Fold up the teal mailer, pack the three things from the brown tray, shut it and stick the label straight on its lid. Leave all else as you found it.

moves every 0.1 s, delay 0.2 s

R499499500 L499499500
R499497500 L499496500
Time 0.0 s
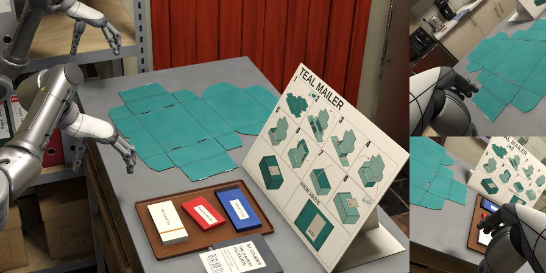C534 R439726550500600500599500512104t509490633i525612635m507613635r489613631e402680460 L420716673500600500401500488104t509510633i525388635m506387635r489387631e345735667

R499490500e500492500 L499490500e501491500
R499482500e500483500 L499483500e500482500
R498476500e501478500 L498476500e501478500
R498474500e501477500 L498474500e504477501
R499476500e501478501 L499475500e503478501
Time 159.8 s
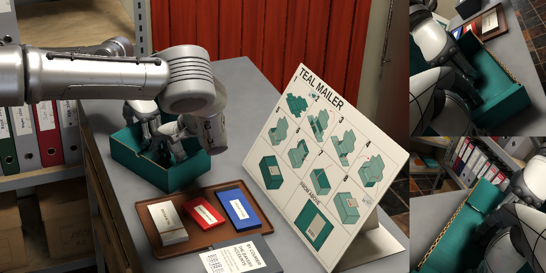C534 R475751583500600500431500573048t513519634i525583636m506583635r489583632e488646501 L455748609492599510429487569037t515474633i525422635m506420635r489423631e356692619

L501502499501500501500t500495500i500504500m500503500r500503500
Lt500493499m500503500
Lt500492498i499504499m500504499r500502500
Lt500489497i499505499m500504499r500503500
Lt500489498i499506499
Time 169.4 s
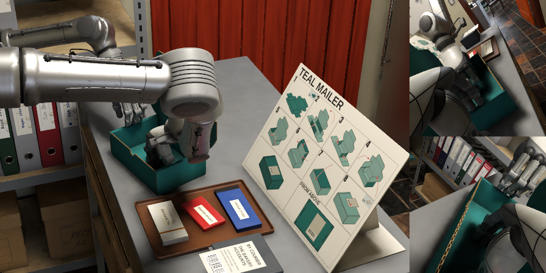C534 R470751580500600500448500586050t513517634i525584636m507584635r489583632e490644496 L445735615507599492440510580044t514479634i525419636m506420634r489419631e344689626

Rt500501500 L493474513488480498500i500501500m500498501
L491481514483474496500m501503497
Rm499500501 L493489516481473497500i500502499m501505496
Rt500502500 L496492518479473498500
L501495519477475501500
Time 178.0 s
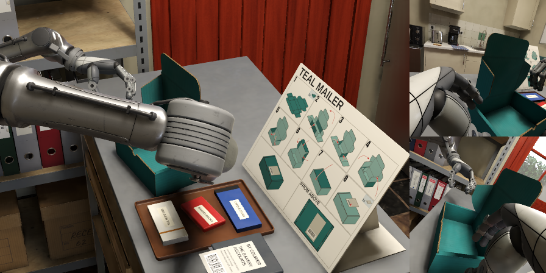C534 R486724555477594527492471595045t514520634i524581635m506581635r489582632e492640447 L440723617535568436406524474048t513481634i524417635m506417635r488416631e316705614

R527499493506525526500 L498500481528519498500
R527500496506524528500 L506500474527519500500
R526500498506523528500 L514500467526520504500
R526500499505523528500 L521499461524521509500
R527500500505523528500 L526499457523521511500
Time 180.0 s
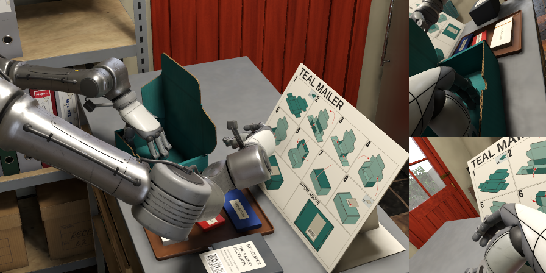C534 R518722574451541577585500553045t514520634i524581635m506581635r489582632e484670449 L459751589500600500417500556049t513484634i524419635m506418635r488416631e353698614

R500500501 Lt501495500i501495501
Lm500497501
Lt501494501i501495501
R500499500 Li501494501
hold
R497500499
R489500497500501500500 Lt501495500i501494501
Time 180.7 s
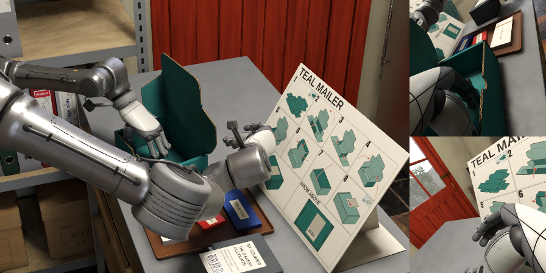C534 R518722573451541577585500553045t514520634i524581635m506581635r489582632e484670449 L459751589500600501417500556049t513482635i525418635m507417635r488416631e353698614

R481500493
R475499489 Lt501494499
R473500488
R476499492 Li501493501
R479499496
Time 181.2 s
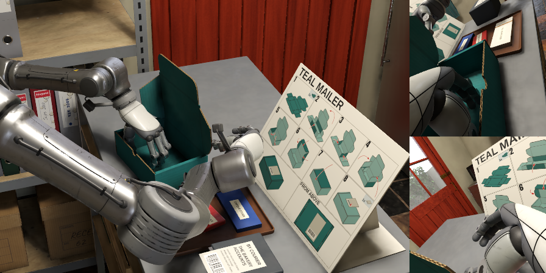C534 R509722569452541578585500552044t514521634i524581635m506581635r489582632e479676442 L459751589500600500417500556048t513482634i525418635m507417635r488416631e353698614

R479500500
R480500503t499495500
R481500507t499493500 Li501492501
R485500508t499492500
R492500505
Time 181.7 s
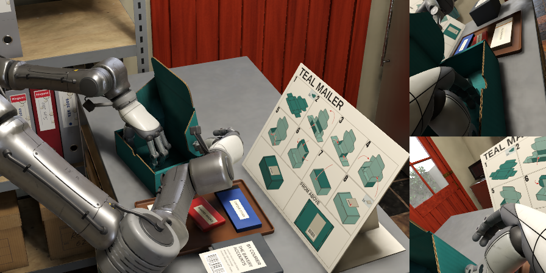C534 R498722568452541578585500552040t514525634i524581635m506581635r489582632e471684436 L459751589501600500417500556048t513482634i525418636m507417635r488416631e353698614

R497501502t499494501 Lt501494500
hold
Li501492501
Rt500499500 Li501491500
R498500504t501504500i500497500m500496500r500496500
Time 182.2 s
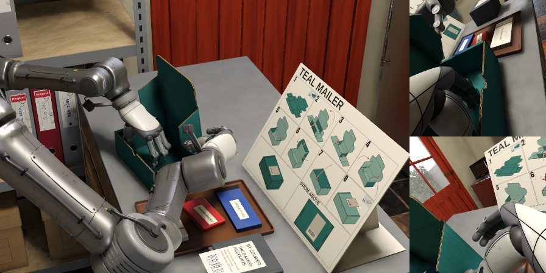C534 R495722570452541578585500553048t513517634i524581635m506581635r489582632e469687436 L459751589501600500417500556048t513482634i525418636m507416635r488416631e353698614

R494499509t501508500i500494500m500493500r500492500 Lm500499500
R492499514t502511500i500491500m500490500r500490500
R493500518t502512500i500489500m500489500r500489500
R494500519t502512500i500502500m501500500r500489500 Li500495501m500500501
R494500518t502512500m500501499r500494500 Lt501494499
R494500517t501507498i500496499m500497499r500498499 Li501496501
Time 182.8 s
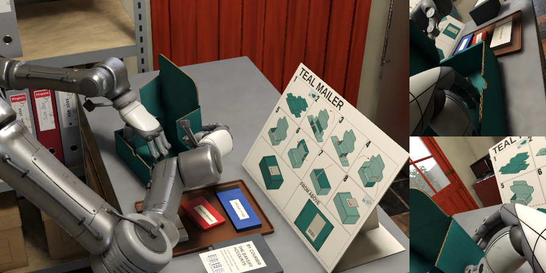C534 R493722575452541578585500552029t515526635i525571635m506572636r489570631e467691441 L459751589500600501417500556050t513482634i525415635m506416635r488416631e353697614

R495500515t502521492i499482496m499489497r500494498
R497500512t504533485i498474493m500485496r500493497 Lm500498501
R499500509t504533484i498479492m500486495 Li500496501
R499500506t501525488i498483493m500488495r500495499 Lt500500501m500497501
Rt500520491i498484494m499489497 Lt500501501i500497500
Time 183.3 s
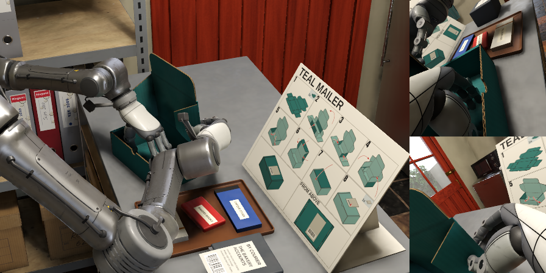C534 R493722581452541578585500552007t517542631i524564634m506567634r489567630e467693446 L459751589501600500417501556044t514477633i525416636m506418635r488416631e353698614

R497499503t500520490 Lt500502501
Rt500521490i498484494m499490497r500497500 Lt499503501
Rt500522490m500489496 Lt499504501m500497501
Rt499520491i498486494 Lt499505501i500498501m500496501
Rt499517493i498488496m500491497 Lt499506501
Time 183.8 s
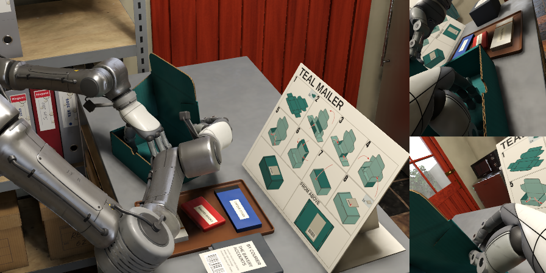C534 R494722582453541578585500552000t518546630i524560633m506563634r488563630e468693447 L459751589501600500417501556044t514477634i525416635m506418635r488416631e353698614

Rt498513495i498490497m499492497 Lt499507501i499498501
Rt497510497i499492498m499493498 Lt499507501m500496501
Rt496507498i499494498m500495498r501499500 Lt499507501
Rt496504498i499496498 Lt499508501i500497500
R497500503500498500500t497502499i499498499m500497499 Lt499503500i501500500m500501500r500502500
R500500503500493500500t499501500i500499500m499499500r499500500 Lt500498500i500502500
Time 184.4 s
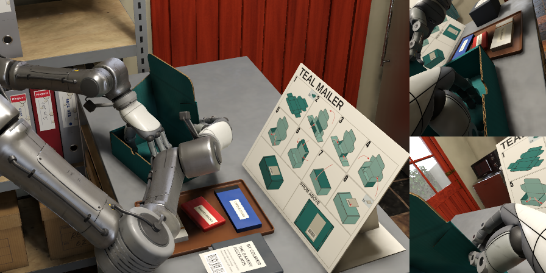C534 R493722582452541578585500552000t518544632i524559634m506562635r489562630e468693447 L460751589501600500417501556046t514479634i524418636m506416636r488416631e353698614

R505500501500489501500t500501500i501500500m499500500 Lt500493499i500505499m500503499
R509500495t500501500i501500500m500501500r499501500 Lt501487498i500507499m500503499
R508500489500498500500t500501499i500500499r500502500 Lt501486498i500508499
R507500485t500501499i499500499m500501499r500502500 Lt501488498m500502500
R508499483t500497499i499502499m500503499r500504500 Lt500491499i499507499
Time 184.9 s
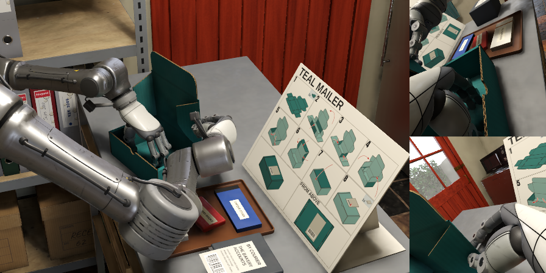C534 R495722582444540572579500561005t517541633i525562635m506564635r488562630e478680449 L459751589501600500417500556044t514479634i525418635m506419635r488418631e353698614

R510500480t498491501i500508500m500507500r500508501 Lt499497500i499504500
R511500479t498486502i500512501m500510501r500512501 L496508501t499501500i500502500
R511499478t497484502i500514501m500512501r501513501 L495502500t499503501i500501501
R510497476t497485501i500513501m500512500r501513501 L493491499t499504501i500500501m500499501
R502492470t498486501i500512501m500512500r500512500 L489472499t499504501i500499501
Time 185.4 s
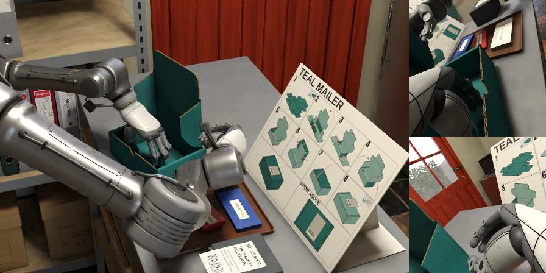C534 R501722570444540572579500561023t516532633i525571635m506572635r488573631e481670441 L459751589501600500417501556034t515472633i525421635m506421635r488418631e353698614

R493487465499500499500t498487500i500512500m500512500r500512500 L486456498t499505501i500497500m500499501r500501500
R488487464496501498500t498488500i500511500m500511500r500511500 L480453497t499505501m500499500
R485489466493502496500r500507500 L474457497
R483495475488503493500r500502500 L467464500t500502500e479495513
R482500483484504492500 L462472506
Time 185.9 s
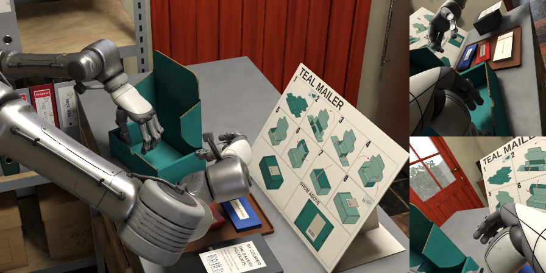C534 R501718555445543572580501560059t513514634i525588635m506589635r489591631e479664427 L454736588501600500417500556042t514478634i525419635m506420636r488418631e348695620

R481502488483504491500e491504489 L462480519
R482502491483504490500 L464487530
R483503492482504490500 L465491535
R482504492482505490500 L466492537498497500500
R482504491482505490500 L467491538495491497500
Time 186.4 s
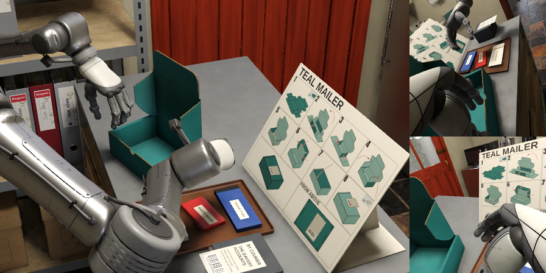C534 R493719544460570559585504553067t512509634i525592635m506592635r489593631e471666416 L435722595501600500417501556045t514480634i525419635m506419635r488419631e332691628

R482504492482504490500 L468489537493486495500
R482504493482504490500 L472489533492481493500
R482505492482504491500 L477490529491478492500e456508486
R482506492481504491500 L479491526490478491500e460512481
R482506493481505490500 L480491524490478491500
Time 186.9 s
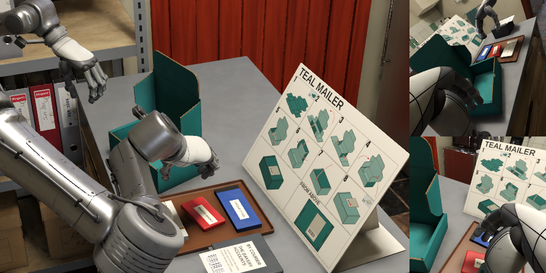C534 R485722538480592534590504543067t512509634i525592635m506592635r489593631e473669420 L419716615509599492408512538045t514480634i525419635m506419635r488419631e306687631

R482507493482505490500 L481491523490477491500
R484506493483504492500e506514535 L483492521491479492500
R490503496489502495500 L489495512494487495500
R496502499
hold
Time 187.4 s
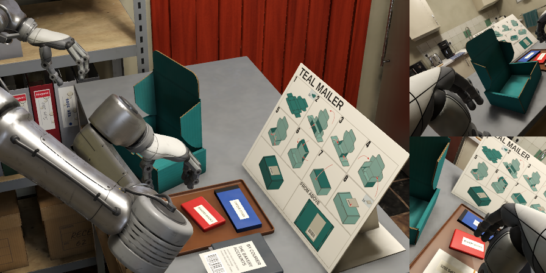C534 R476725532500600502594499533067t512509634i525592635m506592635r489593631e477677438 L409711629532593481405531492045t514480634i525419635m506419635r488419631e285694618

hold
hold
hold
R498499499
L499499499
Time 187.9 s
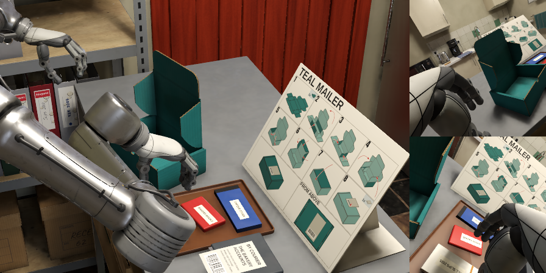C534 R476726532500600500594500533067t512509634i525592635m506592635r489593631e477677438 L409711629533592481406532490045t514480634i525419635m506419635r488419631e285694618

hold
hold
R499517499t500502500i500499500m500498500r500498500
R499534499t500506500i500497500m500499500
R500537498t500502500i500499500r500499500
R500533499e492510500
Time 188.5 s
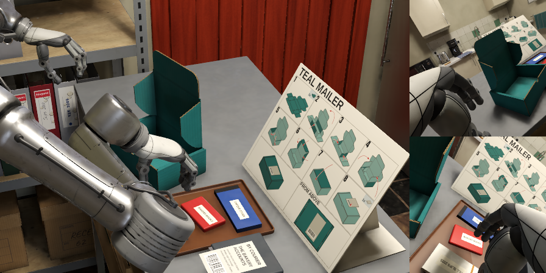C534 R476729532500600500594500533066t512509634i525592635m506592635r489592631e476679438 L409711629533592481406532490045t514480634i525419635m506419635r488419631e285694618

R499528499
R499522499 L499500499
R499518499
R499515499
R499508499
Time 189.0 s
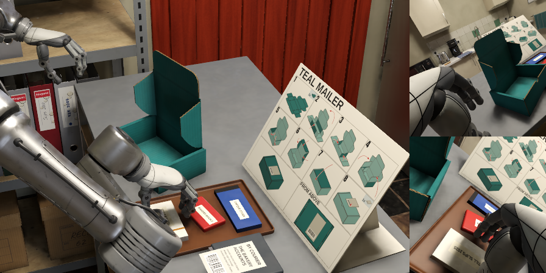C534 R476746532500600500594500533063t512512634i525591635m506591635r489591631e471685437 L409711629533592481406532490045t514480634i525419635m506419635r488419631e285694618

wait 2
R500500499
hold
Rt501503500i500496500m500497500r500496500
Rt501507500i500493500m500493500r500493500
Rt502510500i500490500m500490500r500490500
Rt500501500i500498500m500497500r500495500
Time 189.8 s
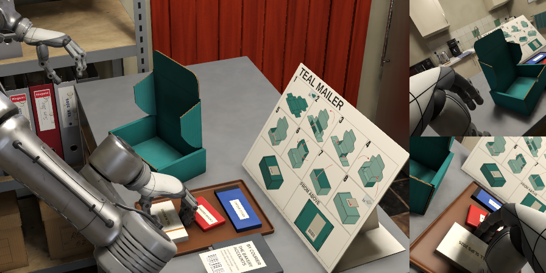C534 R476751532500600500594500533062t512512634i525590635m506591635r489591631e469687437 L409711629533592481406532490045t514480634i525419635m506419635r488419631e285694618

Rt500509499i500497500m500501500r500499500
Rt501519497i499493499m500500499r500498500
Rt502525496i499490499m500497499
Rt501523496i499489498m500495499
Rt502524496i499486498m500492499r500496499
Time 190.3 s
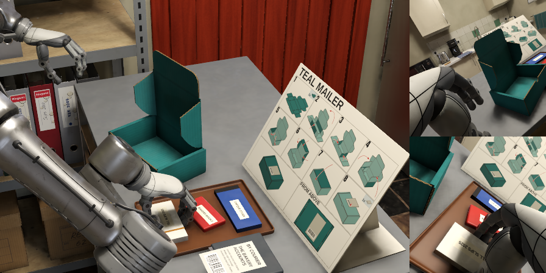C534 R476751532500600500594500533054t513516634i525586635m506587635r489586632e469687437 L409711629533592481406532490045t514480634i525419635m506419635r488419631e285694618

Rt501523496
Rt501524496
Rt501524496
Rt501524496
Rt501524496
Rt501524496
Rt501524496
Rt501524495
R501485501t501524495
R503460503500499500500t501524495e515483503
R511448509500497500500t501524495e522474507
R524452518499494500500t501524496e524471512
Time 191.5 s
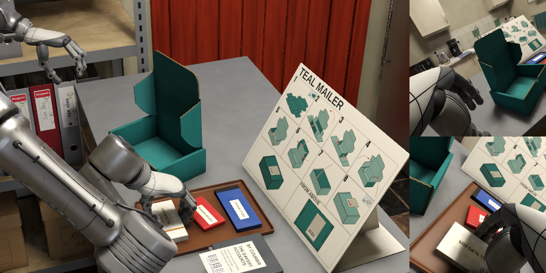C534 R476748532500600500594500533053t513517634i524585635m506586635r489586631e470686437 L409711629533592481406532490045t514480634i525419635m506419635r488419631e285694618

R533467529500490500500t501524496e522473518
R535486538500486500500t501524495
R514498538500485500500t501524495
R476501530501487500500t501524495
R450500527501489500500t501524495e496517529
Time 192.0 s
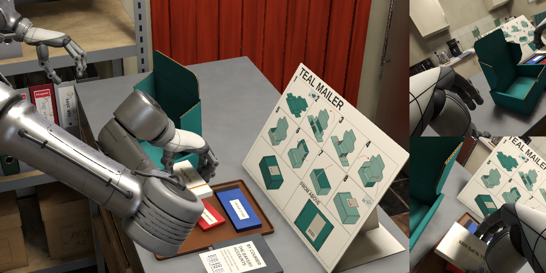C534 R489729545500600499588500547053t513517634i524585635m506586635r489586631e481673445 L409711629533592481406532490045t514480634i525419635m506419635r488419631e285694618

R444500529501492499500t501524495e494519538
R450500536500495500500t501524495
R457500544t500524495
R471501550t500524495
R489502555t500524495e490504556
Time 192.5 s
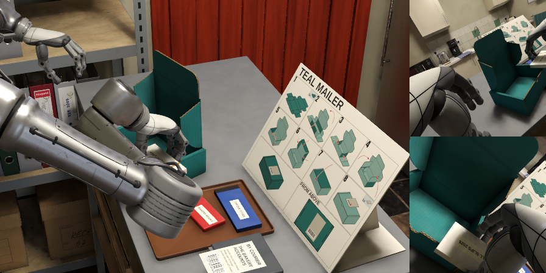C534 R466730566500600500578500562053t513517634i524585635m506586635r489586631e478684470 L408711628533592481406532490045t514480634i525419635m506419635r488419631e285694618

R503511550501500500500t500524495e491500545
R510527536t500524495e489505528
R510536520t500524495e488510514
R507533506t500524495e490510504
R504527500t500524495e492509499
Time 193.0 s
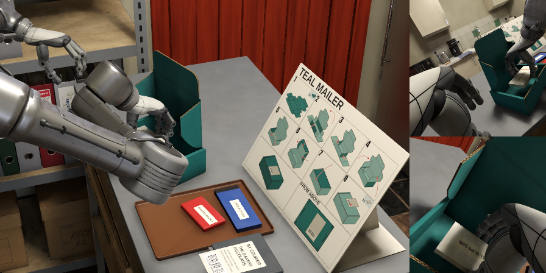C534 R463738591499600499578501562053t513517634i524585635m506586635r489586631e471687491 L408711629533592481406532490045t514480634i525419635m506419635r488419631e285694618

R502522498t500524495e493508499
R501515498t500524495e496506499
R500505498t500524495
Rt500524495
Rt500524495
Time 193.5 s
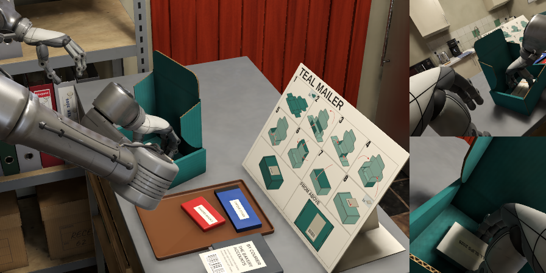C534 R465750592500600500578501563053t513517634i524585635m506586635r489586631e469690491 L408711629533592481406532490045t514480634i525419635m506419635r488419631e285694618

Rt500524495
Rt500524495
Rt500524495
R501499498t500524495
R502499498t500524495i500486498
R501499498t499524495
Rt499524495
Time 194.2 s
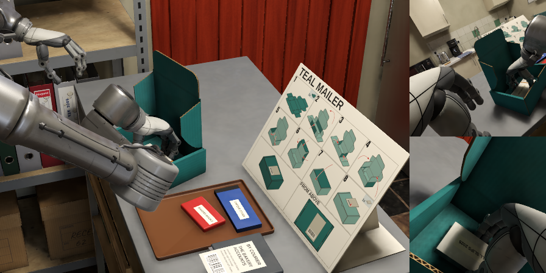C534 R465751592500600500578500562053t513517634i524585635m506586635r489586631e469691490 L408711629533592481406532490045t514480634i525419635m506419635r488419631e285694618

Rt499524495
Rt499518497i499490499m500495499r500497500
Rt500506500i500497500m500498500r500499500
Rt500499500i500501500m500501500r500501500
hold
Ri500501500m500501500r500501500
Rt500500499i500501500m500501500r500501500
Rt500498500i500503500m500503500r500503500
Rt499493500i500506500m500506500r500506500
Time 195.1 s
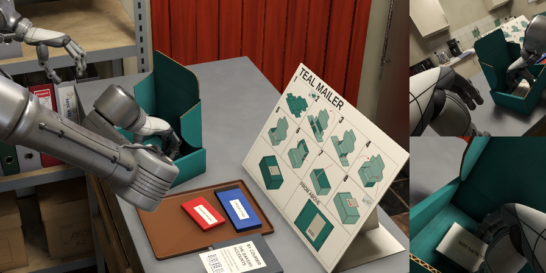C534 R465751592500600500578500562057t513514634i525587635m506587635r489587631e469691490 L408711629533592481406532490045t514480634i525419635m506419635r488419631e285694618

Rt499494500r500505500
Rt499497500i500502500m500503500
hold
Rt500501500m500499500
R500495498
R499474498
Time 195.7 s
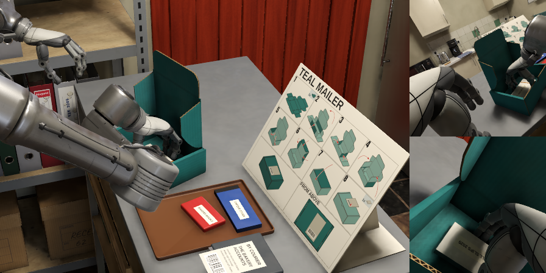C534 R465751592500600500578500562068t512509634i525592635m506593635r489593631e469691490 L408711629533592481406532490045t514480634i525419635m506419635r488419631e285694618

R497453495e513484501
R490452483e514485493
R485463469e511492482
R489479455e509497468
R498490446e510497456
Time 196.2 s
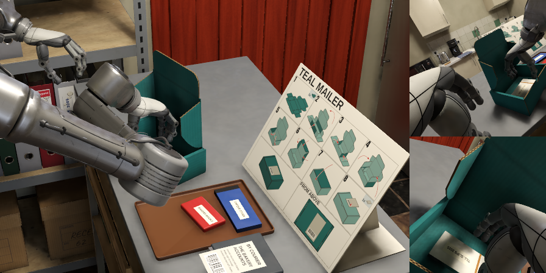C534 R462732585500600501578500562066t512509634i525592635m506592635r489593631e474686485 L408711629533592481406532490045t514480634i525419635m506419635r488419631e285694618

R515497446e511491449
R531500451499501500500e512484447
R542499460499503500500e512480453
R548499467499505500500e510479461
R552497475500507500500e508479471
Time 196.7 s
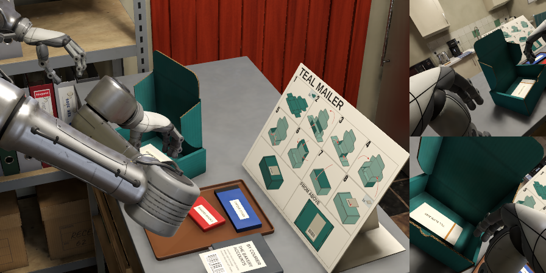C534 R470730561500600500579500561066t512509634i525592635m506592635r489593631e479682463 L409711629533592481406532490045t514480634i525419635m506419635r488419631e285694618

R552495479500508500500e507480478
R539492468500506500500e504479469
R524490457500502500500e501476459
R510492469
hold
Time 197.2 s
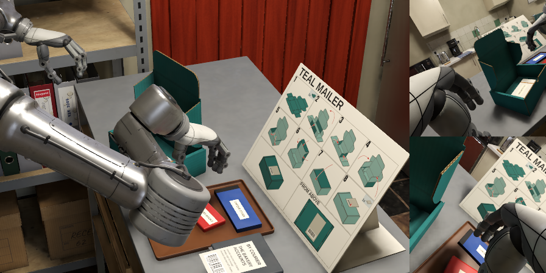C534 R495727545499600500585501552066t512509634i525592635m506592635r489593631e483670445 L409711629533592481406532490045t514480634i525419635m506419635r488419631e285694618

R499499500
hold
hold
hold
hold
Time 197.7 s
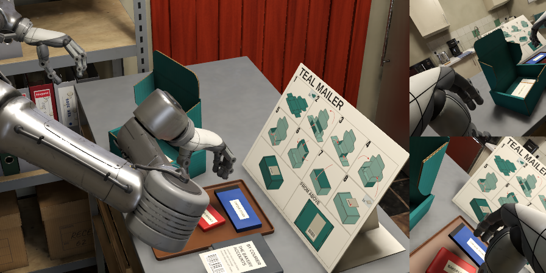C534 R496726540500600500585501553066t512509634i525592635m506592635r489593631e482666437 L409711629533592481406532490045t514480634i525419635m506419635r488419631e285694618

R498499499
hold
hold
hold
hold
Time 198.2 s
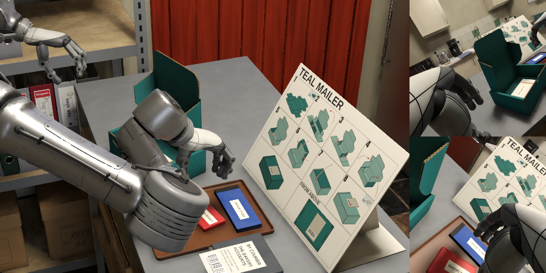C534 R496726540500600500585500553066t512509634i525592635m506592635r489593631e482666437 L409711629533592481406532490045t514480634i525419635m506419635r488419631e285694618

R498516499
R498533498
R498537498500499499500
R498534499
R499528498e493513503
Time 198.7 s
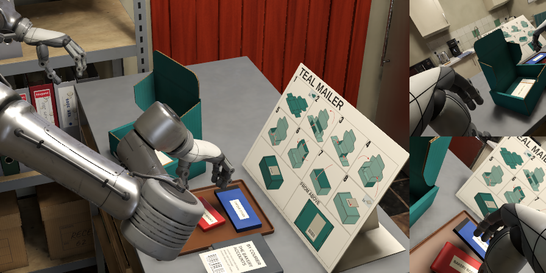C534 R495737539500600500585500553066t512509634i525592635m506592635r489593631e479672438 L409711629533592481406532490045t514480634i525419635m506419635r488419631e285694618

R499522498e495509503
R499518499
R499515500
R499508499
R499502499
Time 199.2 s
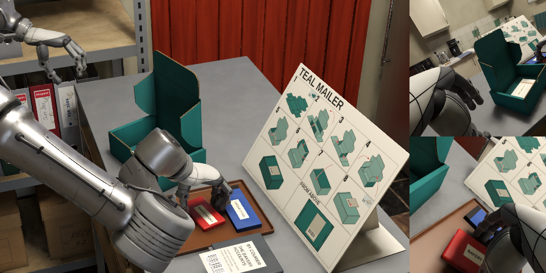C534 R495750539500600500584500554066t512509634i525592635m506592635r489593631e476679439 L409711629533592481406532490045t514480634i525419635m506419635r488419631e285694618

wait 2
Rt500502500i499498500m500498500r500498500
Rt501506500i499495500m500495500r500495500
Rt501509500i500491500m500492500r500491500
Rt502511500i500490500m500490500r500490500
Rt500504500i500499500m500501500r500496500
Rt501515498i499496499m500500499
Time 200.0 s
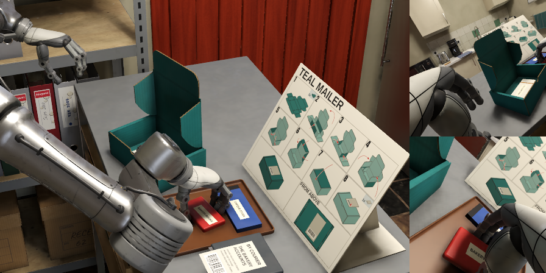C534 R495751539500600500585500553058t513514634i525588635m506588635r489588631e476679439 L409711629533592481406532490045t514480634i525419635m506419635r488419631e285694618

Rt502524497i499492499m500498499r500498499
Rt501523497i499490499m500495499
Rt502524496i499486498m500492499
Rt501523496i499485498m500491499
Rt501523496
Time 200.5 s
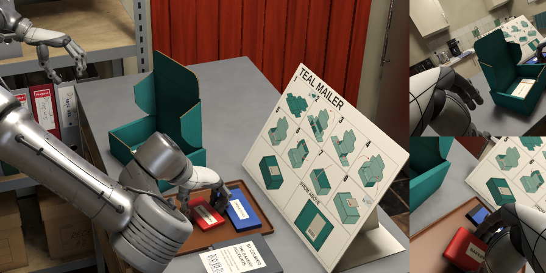C534 R495751539500600500584500553055t513516634i524587635m507587635r489587631e476679439 L409711629533592481406532490045t514480634i525419635m506419635r488419631e285694618

Rt501523496
Rt501523496
Rt501523496
Rt501523496
Rt501523496
Rt501523496
R499495499t501523496
R500473501t501523496
R501450504500501500500t501524496e515476502
R501448516500502500500t501524496e517478515
R497459528t501524496e514490528
R477477530500497500500t501524495e506504531
